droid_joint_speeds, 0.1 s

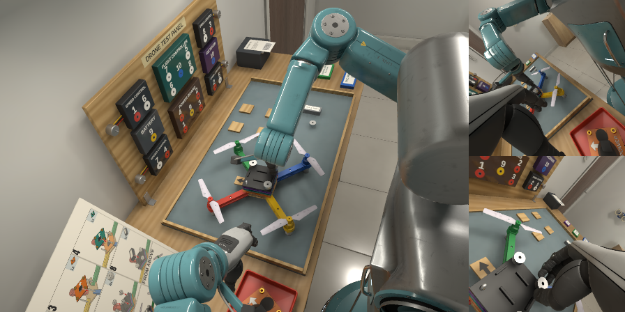R joints 128 12 -113 111 96 -102 166, 464 -117 100, 1 0 -100, 29 -96 1, 16, tips 14 31 124, 24 62 125, 6 62 125. L joints 132 71 -101 128 124 -63 -32, 395 195 182, 0 0 -100, -8 100 0, 96, tips 15 12 123, 21 -104 125, 4 -106 125. Torso joints 168. Base. Camera 234 378 778, 38 -54 -75, -88 -47 -11

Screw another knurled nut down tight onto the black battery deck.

[0.27, 0.49, -0.18, 0.94, -1.11, 0.72, -1.52, 0.79, -0.002, -0.015, 0.000, 0.000, 0.011, 0.000, 0.000, 0.020, 0.003, -0.02, 0.00, -0.01, 0.00, -0.01, 0.01, -0.01, 0.00, 0.000, 0.000, 0.000, 0.000, 0.000, 0.000, 0.000, 0.000, 0.000, 0.005, 0.000, 0.000, 0.00]
